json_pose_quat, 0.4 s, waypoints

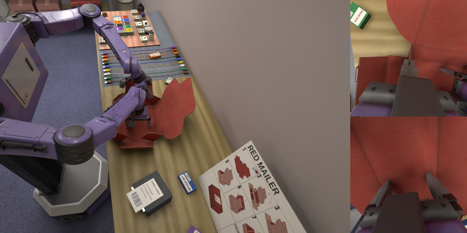R 514 -38 15, 0 0 -100, 100 -7 0, 93. L 582 102 81, 40 -4 -92, -9 -100 1, 3. Base. Camera 538 -613 832, 16 59 -79, 98 -15 9
{"right": {"position": [0.514, -0.038, 0.015], "rotation": [0.001, -0.732, -0.681, 0.000], "gripper": 0.093}, "left": {"position": [0.582, 0.102, 0.081], "rotation": [0.011, 0.978, -0.041, 0.203], "gripper": 0.003}, "base": [0.000, 0.000, 0.000]}

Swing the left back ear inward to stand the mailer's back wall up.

{"right": {"position": [0.515, -0.041, 0.003], "rotation": [0.001, -0.737, -0.675, 0.003], "gripper": 0.094}, "left": {"position": [0.536, 0.105, 0.051], "rotation": [0.009, 0.981, -0.050, 0.189], "gripper": 0.000}}
